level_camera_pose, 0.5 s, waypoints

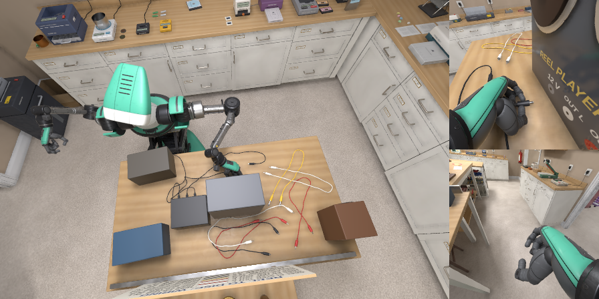R -959 971 484, 42 87 -24, -48 -1 -88, 17, tips 17 25 106, 17 69 107, 6 44 74, -10 40 66, -22 39 60. L -4 1112 329, 4 86 -51, -99 -2 -11, 2, tips 11 -36 104, 19 -59 109, 7 -46 62, -10 -44 56, -22 -42 51. Base. Camera 1110, -5 90 43, 100 5 0
R260743371542587476452499412017t500500500i500500500m500500500r500500500l500500500 L499778332504586449401498489002t500500500i500500500m500500500r500500500l500500500 B500500500

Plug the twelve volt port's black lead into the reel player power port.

Rt501500499 L499778332504586449401498489020t508515502i499490499m500502509r500503508l500502505
